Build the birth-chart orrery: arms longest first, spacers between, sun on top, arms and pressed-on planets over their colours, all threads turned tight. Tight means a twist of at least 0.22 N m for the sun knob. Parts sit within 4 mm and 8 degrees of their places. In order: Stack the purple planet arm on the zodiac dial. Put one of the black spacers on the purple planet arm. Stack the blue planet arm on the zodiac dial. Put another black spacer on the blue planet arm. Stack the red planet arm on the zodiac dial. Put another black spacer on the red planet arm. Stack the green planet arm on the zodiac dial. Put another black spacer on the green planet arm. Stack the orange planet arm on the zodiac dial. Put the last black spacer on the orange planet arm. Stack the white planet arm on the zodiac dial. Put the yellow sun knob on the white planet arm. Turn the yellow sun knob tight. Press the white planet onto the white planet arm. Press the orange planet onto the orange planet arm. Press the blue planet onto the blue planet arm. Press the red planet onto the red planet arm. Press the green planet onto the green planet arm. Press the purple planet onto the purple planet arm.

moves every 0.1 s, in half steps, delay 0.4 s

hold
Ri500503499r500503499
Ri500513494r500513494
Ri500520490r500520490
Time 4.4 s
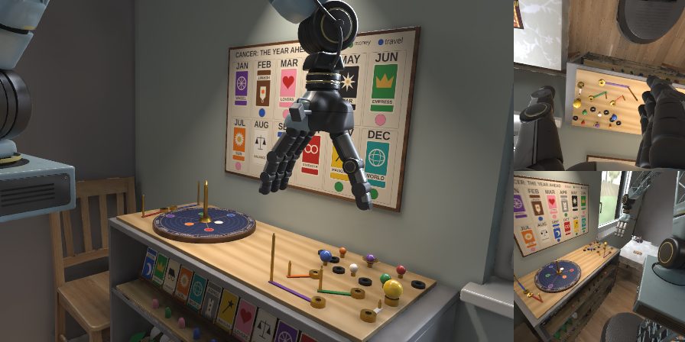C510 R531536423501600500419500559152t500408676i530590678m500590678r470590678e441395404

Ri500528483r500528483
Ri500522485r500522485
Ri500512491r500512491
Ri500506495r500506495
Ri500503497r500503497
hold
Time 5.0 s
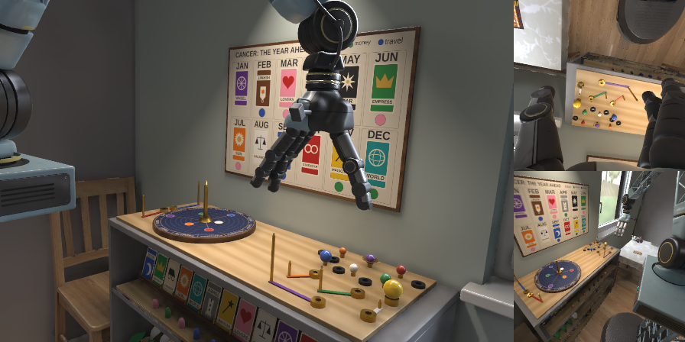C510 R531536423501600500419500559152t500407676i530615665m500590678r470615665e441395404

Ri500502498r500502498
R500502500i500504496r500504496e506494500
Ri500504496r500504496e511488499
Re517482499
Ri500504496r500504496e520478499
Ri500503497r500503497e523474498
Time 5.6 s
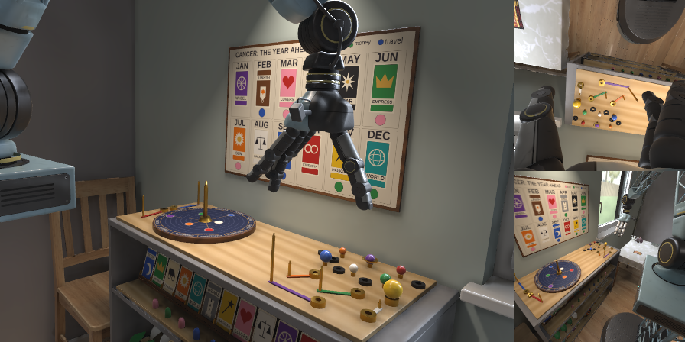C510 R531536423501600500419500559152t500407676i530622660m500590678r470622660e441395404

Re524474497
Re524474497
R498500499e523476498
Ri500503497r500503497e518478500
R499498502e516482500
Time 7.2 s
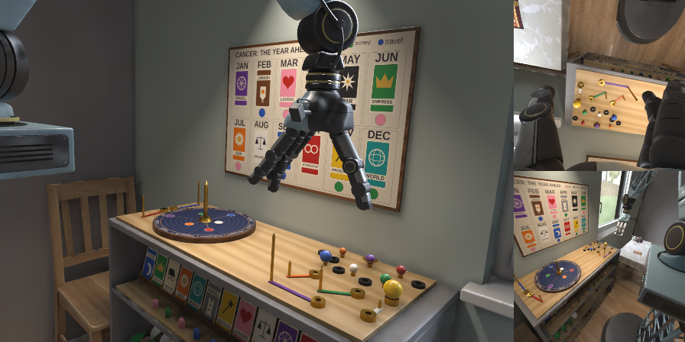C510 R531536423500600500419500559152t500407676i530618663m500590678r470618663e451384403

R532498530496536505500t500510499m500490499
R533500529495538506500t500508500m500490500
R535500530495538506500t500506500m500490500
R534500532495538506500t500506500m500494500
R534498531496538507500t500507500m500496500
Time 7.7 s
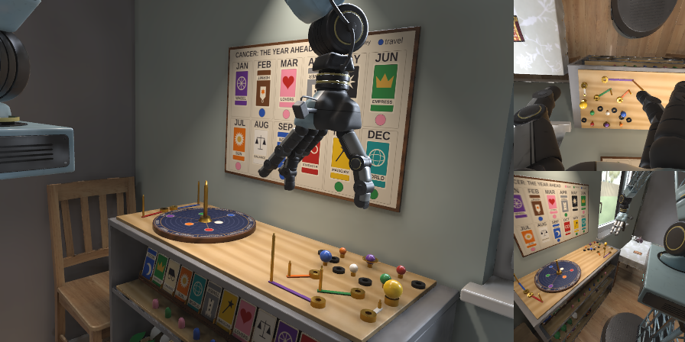C510 R536535428497600497434500575132t500421676i530625657m500576678r470625657e456387410

R533498529496538507500t500500501m500493501
R535500530496538507500t500510502i500497503m500475500r500497503
R535500530498536506500t500499499i500500499m500499500r500500499
R533498529499536507500t500502499i500500499m500507500r500501499
R532498527499538507500t500502498i500502498m500511499r500502498
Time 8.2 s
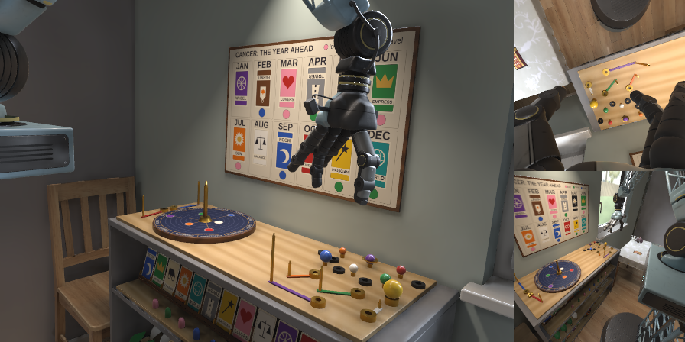C510 R544535435490599496460500592114t500429676i530625657m500567678r470625657e463392416

R533498529499538507500t500502499m500506499
R532500530499536507500
R533500529501536508500
R535500527502538507500t500499500
R533500529502538507500
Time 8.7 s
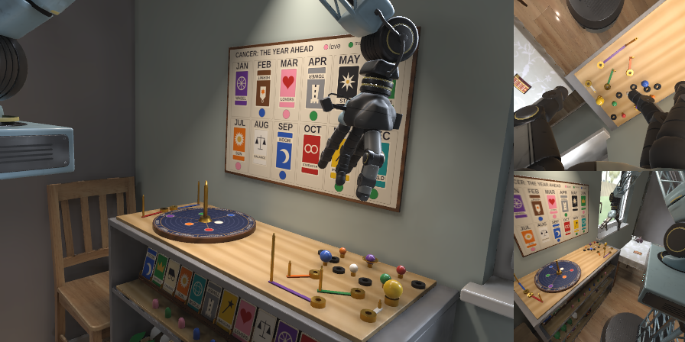C510 R553535443482598499497500600108t500433676i530625657m500564678r470625657e472402423

R533498529502538507500
R532498527502538507500
R533498526503538505500
R532500527505538507500
R533500529506538505500
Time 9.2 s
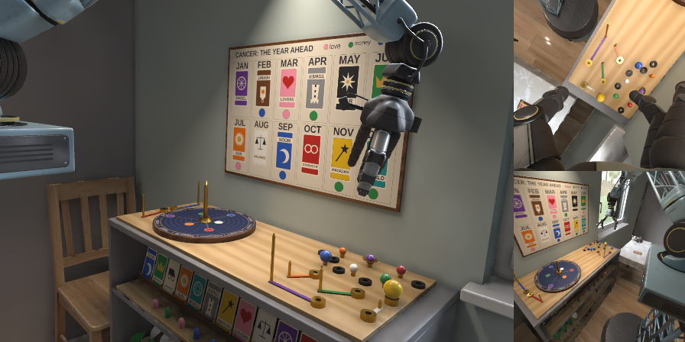C510 R562535451476597507530501596110t500433676i530625657m500566678r470625657e479411427

R530500526506534505500
R526498522505530504500
R518498516503524503500
R511500512502516501500
R506500508502508501500
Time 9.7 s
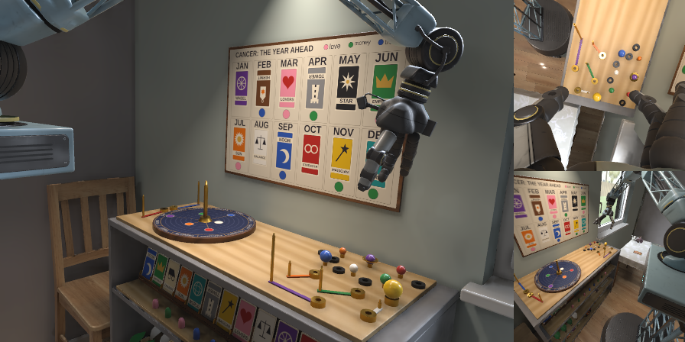C510 R569534458474595517557500582110t500432676i530625657m500566678r470625657e484417428

R505500504502504501500
hold
hold
hold
hold
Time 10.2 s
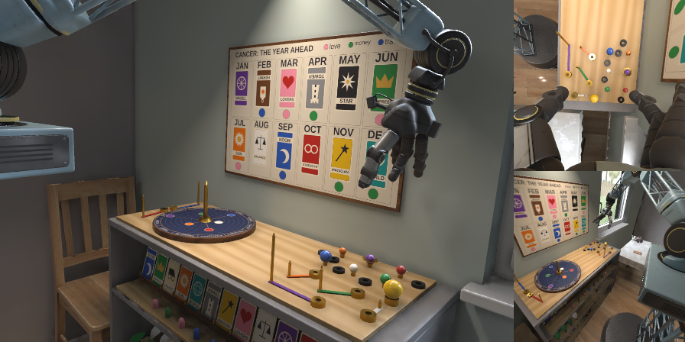C510 R573534461475594523569501572110t500432676i530625657m500566678r470625657e486421428

hold
R490514497500504497500t500503500m500497500
R479530490497510495500t500506500m500494500
R466548481495516490500t500509500m500491500
R460556479494518489500t500510500m500489500
R457564476494518489500t500508500m500488500
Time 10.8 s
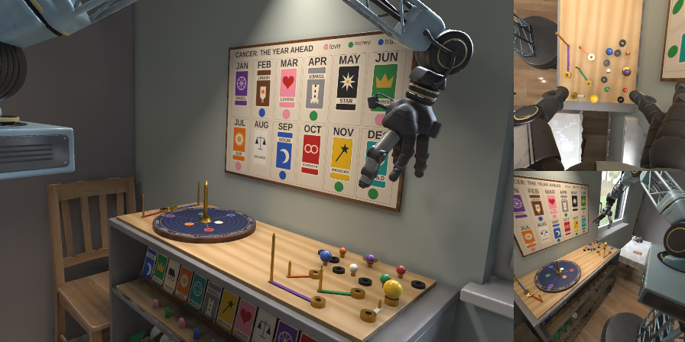C510 R573535461476594524570500571109t500433676i530625657m500565678r470625657e486420428

R457566476492518488500t500506500m500488498
R456566475491520489500t500506500m500488493
R454566477491520489500t500506500m500489488
R456566478491520489500t500508498m500490485
R456568478491520489500t500510493m500491489
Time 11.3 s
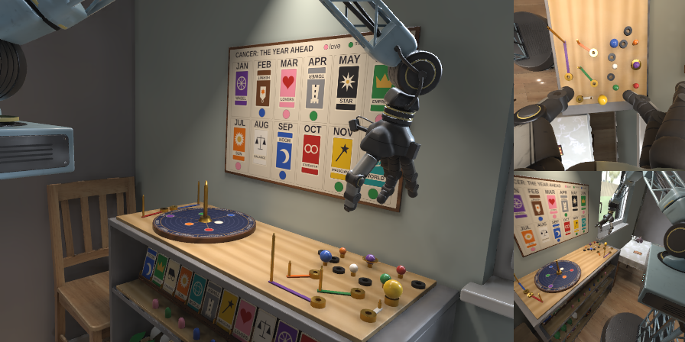C510 R564550455487597522580497560082t500444676i530625657m500549677r470625657e481413428

R456566478491518489500t500511488m500491494
R456566478489518491500t500511484m500496498
R456566478489518491500t500510488m500496500
R456566478489518491500t500508493
R460560479491516492500t500505499m500499500
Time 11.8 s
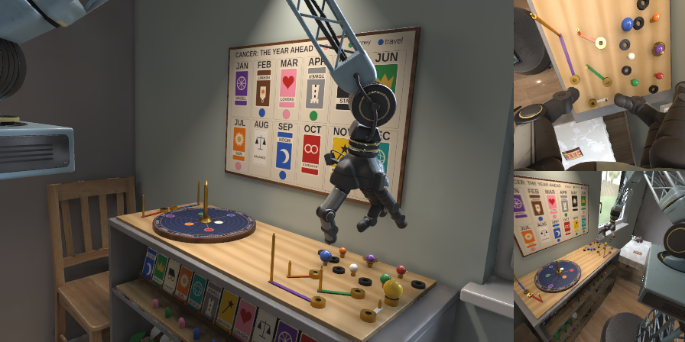C510 R553567449500599516589493545053t500456670i530625657m500532660r470625657e479410430

R466552481491516495500t500499505i500497502m500492497r500497502
R475540486493512496500t500494504i500500501m500499500r500501500
R481528492494508498500t500498499r500501499
R488516495497504497500t500502497i500502499
R491512495497504497500
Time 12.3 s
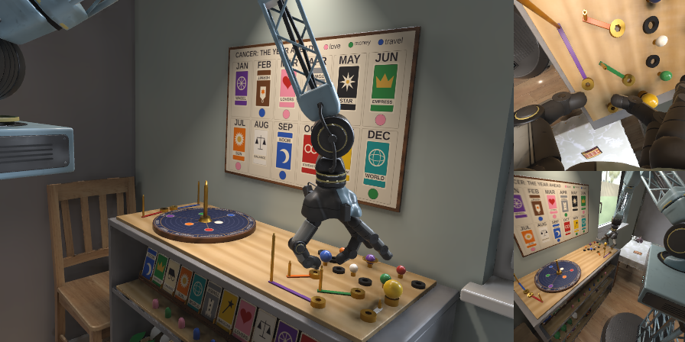C510 R543583444508599507594490531037t500468659i530624657m500528660r470624658e480414436

R495508496
Rt500503499m500498499
R500500500t500503500m500501500
R500500500m500501500
hold
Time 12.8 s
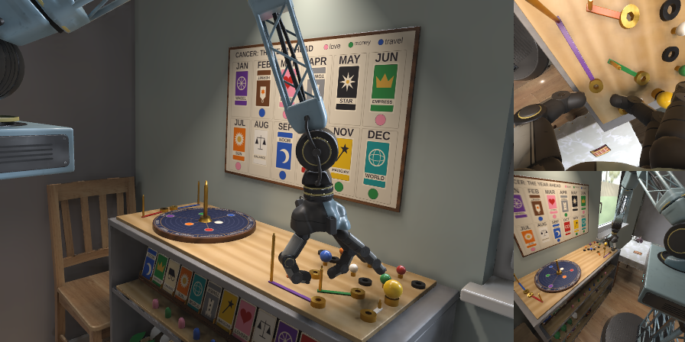C510 R540588442510599503596489527037t500467658i530625657m500527660r470624657e481416439

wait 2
R501524498
R504548498
R501562498
R501554498
R498540499
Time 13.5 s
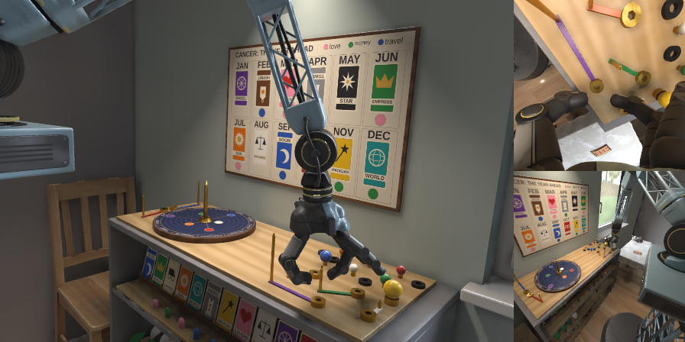C510 R540590442511599503596489527035t500470658i530625657m500528660r470624657e482417439

R500526500
R499514502
R500512503
hold
R502510501
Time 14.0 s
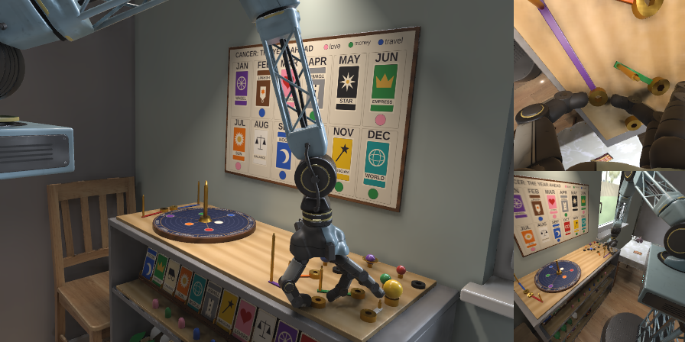C510 R540601442510599503596489527035t500470657i530625657m500528660r470624657e487425438

Rt500499503
Rt500498503
Rt500498504
hold
Rt500499503m500498500
R502506501t500503502m500495500
R502502501
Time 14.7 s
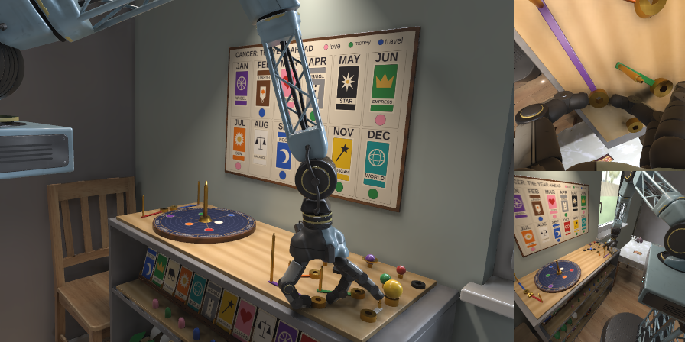C510 R540602441509600503596490527034t500471656i530625657m500528660r470624657e488426438

Rt500503501m500495500
Rt500503501m500495500
Rt500498501m500499500
Rt500505498i500498502m500490495r500497503
Rt500512494i500495505m500479488r500494505
Rt500517491i500491507m500472482r500493506
Rt500517492i500492507m500474484r500492506
Rt500519492i500492506m500473485r500492506
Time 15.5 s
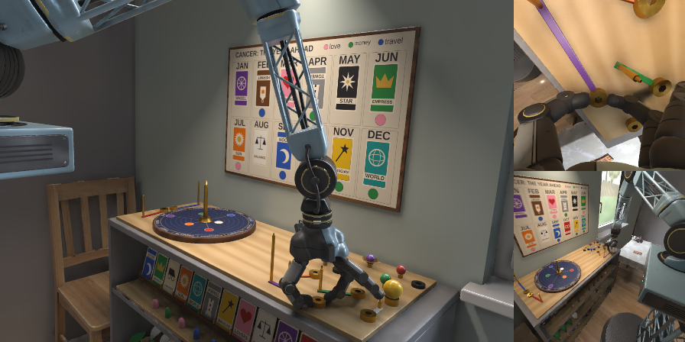C510 R540601442510599503596490527026t500473657i530625657m500522660r470624657e488426438

R500502500i500492506r500492506
R500500500t500519491i500492506r500492505
R500488500i500492506m500472484r500492505
R498474499499500502500i500492505r500492505
R498462499i500494504m500472483r500492505
